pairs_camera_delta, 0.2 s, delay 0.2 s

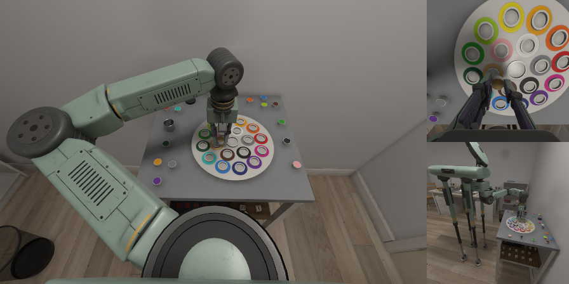R 24 -16 588, 0 61 80, 100 2 -1, 24. Base. Head 1 53. Camera 1324, 0 -60 -80

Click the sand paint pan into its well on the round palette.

position x=-13 y=-2 z=+10 rotation rx=+0.2 ry=-0.1 rz=+0.1 grip=-24 | base forward=+0 left=+0 turn_left=+0.0 | head pan=-0.1 tilt=-0.1
